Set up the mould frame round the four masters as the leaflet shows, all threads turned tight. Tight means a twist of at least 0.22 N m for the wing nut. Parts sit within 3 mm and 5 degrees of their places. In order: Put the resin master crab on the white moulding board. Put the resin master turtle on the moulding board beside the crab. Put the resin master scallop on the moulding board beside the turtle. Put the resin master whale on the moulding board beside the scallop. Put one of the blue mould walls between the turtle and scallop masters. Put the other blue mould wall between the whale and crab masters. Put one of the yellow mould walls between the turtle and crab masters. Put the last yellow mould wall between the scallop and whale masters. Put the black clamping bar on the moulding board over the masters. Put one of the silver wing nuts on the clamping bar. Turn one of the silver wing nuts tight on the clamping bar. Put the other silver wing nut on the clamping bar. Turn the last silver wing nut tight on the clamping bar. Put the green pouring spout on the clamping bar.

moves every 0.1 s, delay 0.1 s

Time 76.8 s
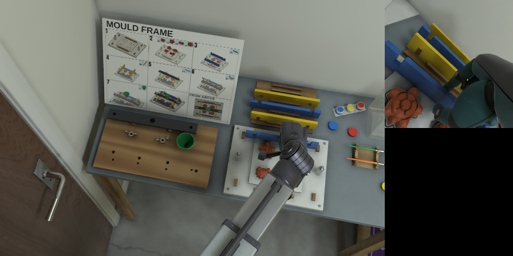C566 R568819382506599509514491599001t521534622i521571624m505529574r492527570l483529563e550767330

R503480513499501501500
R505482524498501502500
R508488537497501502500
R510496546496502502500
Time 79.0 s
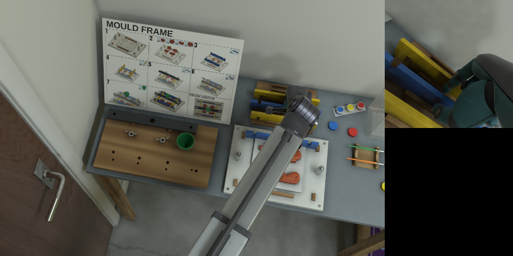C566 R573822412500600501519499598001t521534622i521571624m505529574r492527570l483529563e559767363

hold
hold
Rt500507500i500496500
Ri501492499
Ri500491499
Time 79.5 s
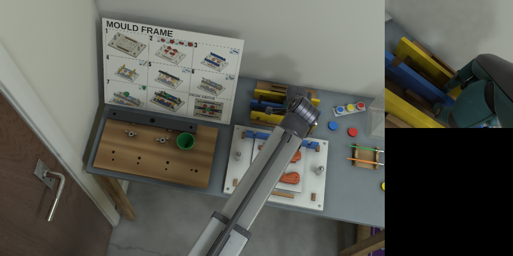C566 R573822412500600501519499598000t521537622i521569624m505529574r492527570l483529563e559768363

Ri500490498
Rt500501499i499492498
Ri499491498
Rt500503498i499491498
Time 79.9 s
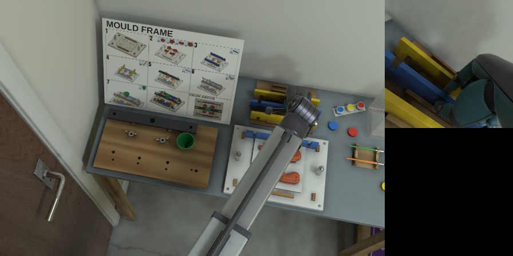C566 R573822412500600501519499598000t521539622i522560622m505529574r492527570l483529563e559768363

Rt500505497i500491497
Rt500507497i500491497
Rt501511496
Rt502515495
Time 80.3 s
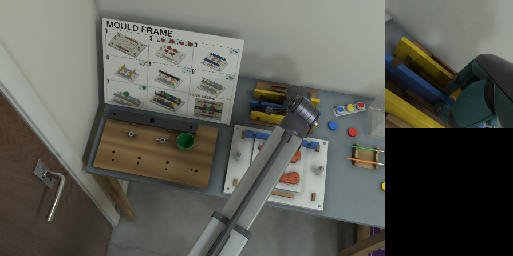C566 R573822412500600501519499598000t521537622i522557621m505529574r492527570l483529563e559768363

hold
R500499500
R500497500
R500494500
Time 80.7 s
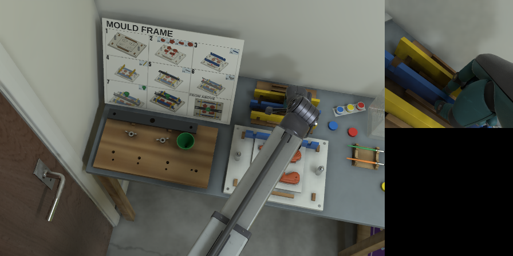C566 R573822412500600501519499598000t521540622i522559622m505529574r492527570l483529563e559767363

R500487500
R500481500
R499475497
R498472493
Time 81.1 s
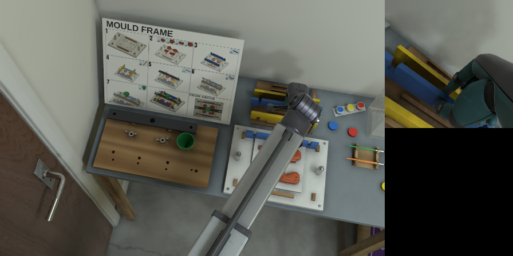C566 R573816412500600501519499598000t521540622i522559622m505529574r492527570l483529563e559763363

R497476483499501500500
R495483473498501500500
R493491464498500501500
R492497459497500501500
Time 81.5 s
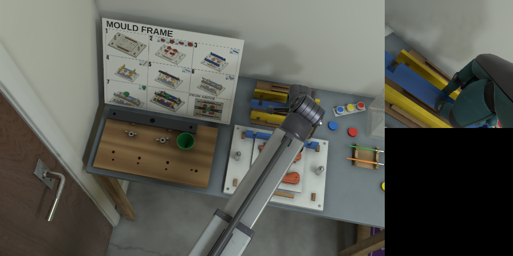C566 R571806402500600499520501598000t521540622i522559622m505529574r492527570l483529563e556754356

R491499457496500501500
R492500457497500501500
R492501457497500501500
R491501457496500501500
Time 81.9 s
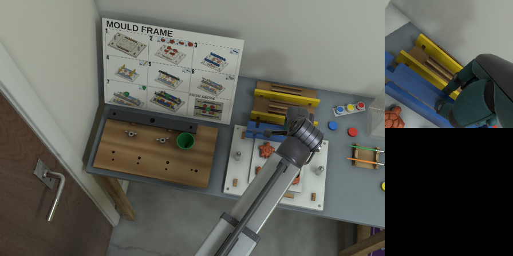C566 R568806383499600496520504598000t521540622i522559622m505529574r492527570l483529563e552752339

R492500457496500501500
R492500457496500501500
R492501457497500501500
R492503458497500501500
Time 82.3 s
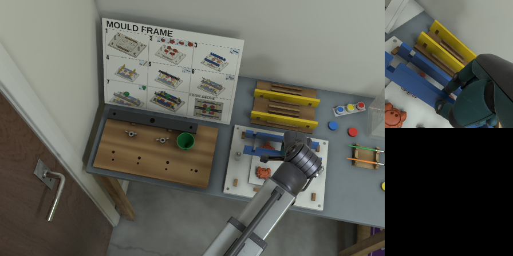C566 R564806363498600491520509598000t521540622i522560622m505529574r492527570l483529563e548751323

R492508464496500501500
R494513471
R497517481
R499518491
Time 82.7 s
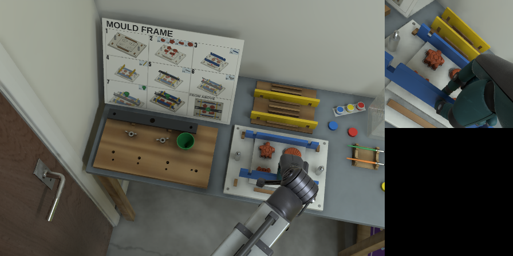C566 R561810348497599488520512597000t521540622i522560622m505529574r492527570l483529563e544753309

R500515498
R500510500499500500500
R500505501
R500501501
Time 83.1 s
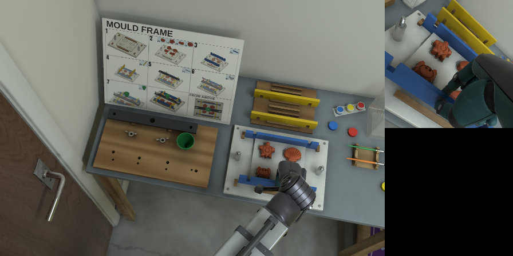C566 R561816346497599487520513597000t521540622i522560622m505529574r492527570l483529563e544758307

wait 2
R500501499
R500502498500500499500
R500502498501501499500
R500502498
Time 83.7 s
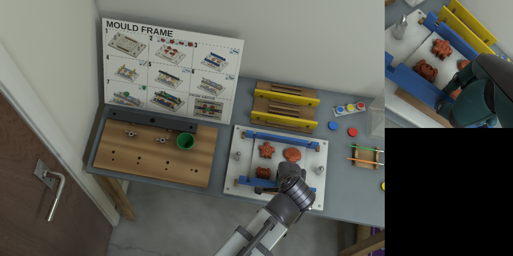C566 R561816346498599487520513597000t521540622i522560622m505529574r492527570l483529563e544758307

R500503499
R500503500
R500503501
R501502502
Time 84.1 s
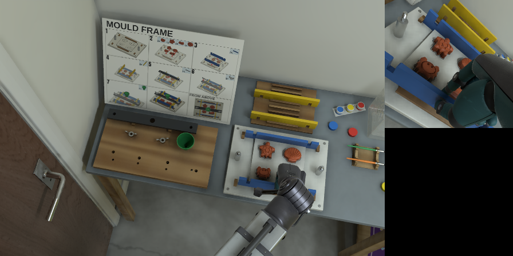C566 R561817345498599488521512597000t521540622i522560622m505529574r492527570l483529563e543759305

R501501503
R500501503
R500502501502500499500
R500502499504500499500
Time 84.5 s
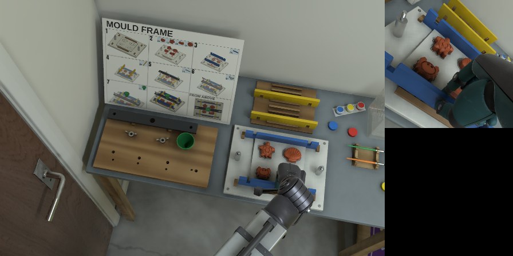C566 R561818346498599488521512597000t521540622i522560622m505529574r492527570l483529563e544760306

R498501499505500499500
R497501499505500499500
R498502498505500499500
R500503498505500499500
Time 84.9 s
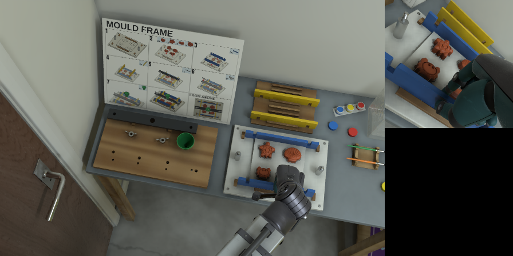C566 R560819345500600495521505598000t521540622i522560622m505529574r492527570l483529563e542762303

R501504498504500499500
R501503498503500499500
hold
R500500500501500500500
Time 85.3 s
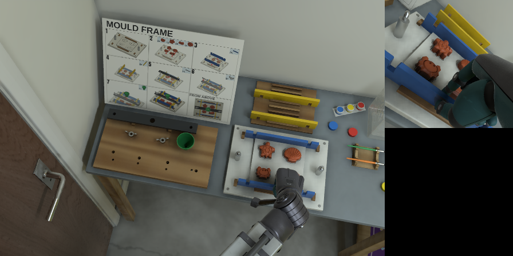C566 R561820345501600501521499598000t521540622i522560622m505529574r492527570l483529563e541764299

hold
hold
Rt502492501i500504501
Rt503488501
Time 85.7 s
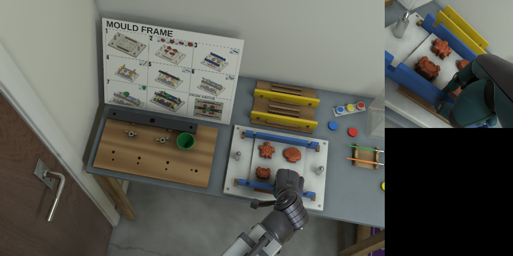C566 R561820344501600502521498598000t521541622i522560622m505529574r492527570l483529563e541764298

Rt505489500i499504500
R500501501t501493500i499504500
Rt498501500i499504501
Rt496504500i500504500
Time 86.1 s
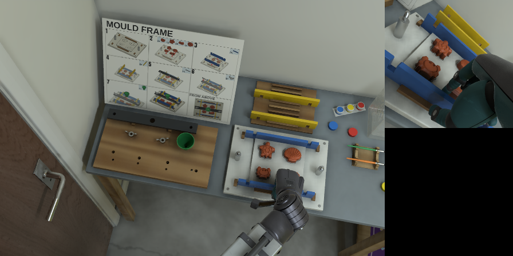C566 R560820344501600502521498598003t525529622i521565623m505529574r492527570l483529563e541764298

Ri500504500
Rt498503500i500504500
Ri500504500
Ri500504500
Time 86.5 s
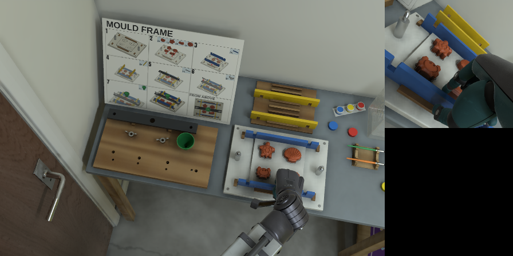C566 R560820344501600502521498598001t521534622i521570624m505529574r492527570l483529563e541764298

Ri500501500
Ri500499500
hold
R500498501
R500494501
R501487503
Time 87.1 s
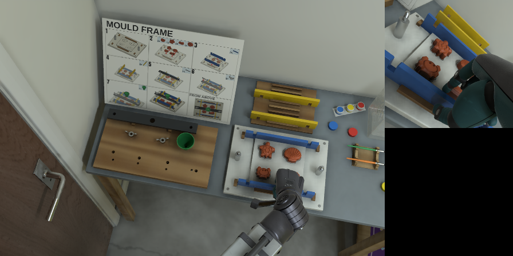C566 R560820344501600502521498598001t521534622i521571624m505529574r492527570l483529563e541764298

R501482507
R503481517
R506482529
R509489542499500501500
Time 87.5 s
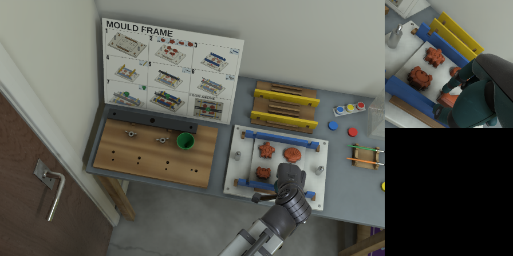C566 R561813348501600502521498598001t521534622i521571624m505529574r492527570l483529563e542758301

R510495551499499501500
R511499554
R511500555
R511501556
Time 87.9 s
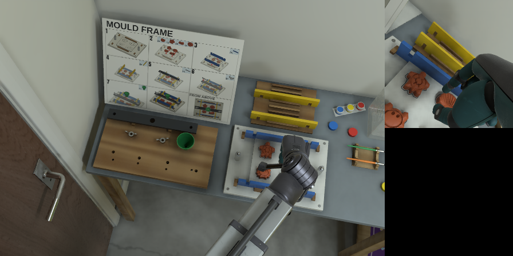C566 R565810368500600500520500598001t521534622i521571624m505529574r492527570l483529563e548756321

R511502555500499500500
R510507551
R509512544
R506513532
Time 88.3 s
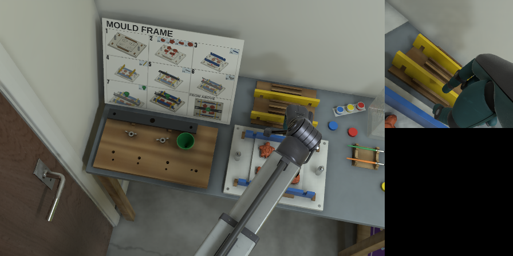C566 R570811392500600500519501598001t521534622i521571624m505529574r492527570l483529563e554757344

R504511520
R502507509
hold
hold
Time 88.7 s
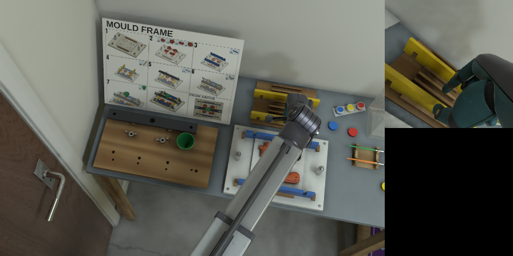C566 R571815402500600500519500598001t521534622i521571624m505529574r492527570l483529563e556761353

hold
hold
hold
R500504501500499500500
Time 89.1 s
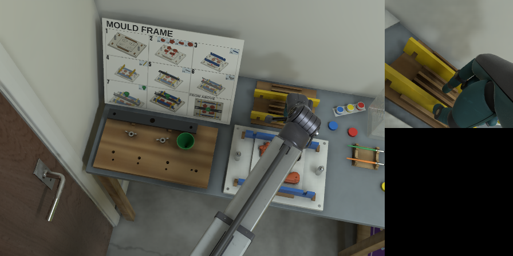C566 R571815402500600500519500598001t521534622i521571624m505529574r492527570l483529563e556761353

R499508501
R500512501
R500514500
R500512500
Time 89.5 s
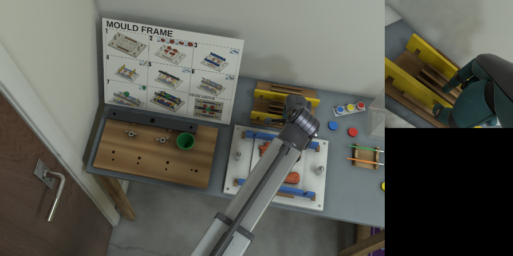C566 R571819402500600500519500598001t521534622i521571624m505529574r492527570l483529563e556764353

R500507501
R500503501
hold
hold
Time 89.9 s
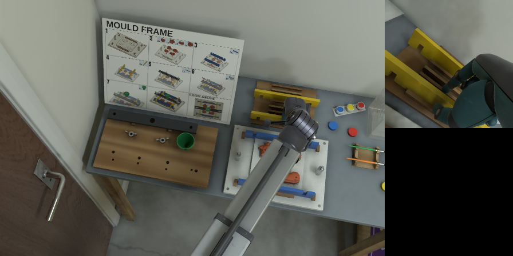C566 R571822402500600500519500598001t521534622i521571624m505529574r492527570l483529563e556767354

Rt500507499i500495499
Ri501492499
hold
Ri500495500
Ri499495499
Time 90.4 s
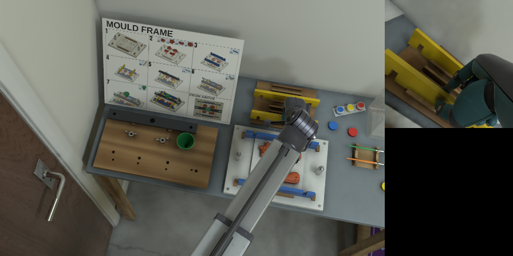C566 R571822402500600500519500598000t521540622i522564623m505529574r492527570l483529563e556767354

Ri499493499
Rt500501500i499491498
Rt500503499i500491497
Rt500505499i500491498
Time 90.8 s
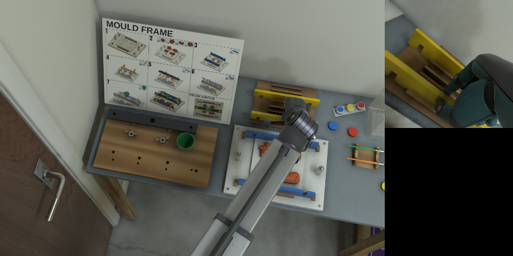C566 R571822402500600500519500598000t521539622i521559622m505529574r492527570l483529563e556767354

Rt500508497
Rt502511496
Rt503513495
hold
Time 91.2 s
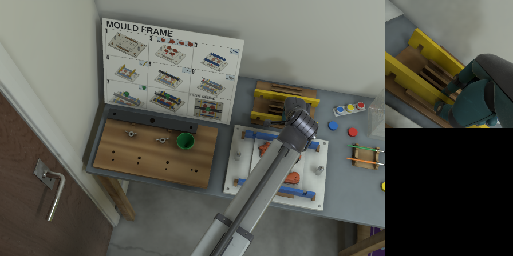C566 R571822402500600500519500598000t521538623i522558622m505529574r492527570l483529563e556767354

R500498500
R500495500
R500488500
R500481500
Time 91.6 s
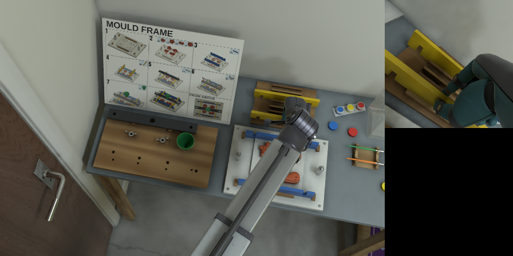C566 R571821402500600500519500598000t522539622i522558622m505529574r492527570l483529563e556766353

R498474499500498500500
R496471496500494500500
R491472490500485499500
R485476484499476499500
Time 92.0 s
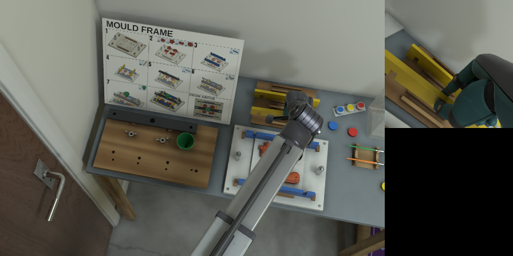C566 R570809400501600501511499599000t522539622i522558622m505529574r492527570l483529563e556757352

R480483479499469500500
R477491475499464500500
R475496474499461500500
R474499473499460500500
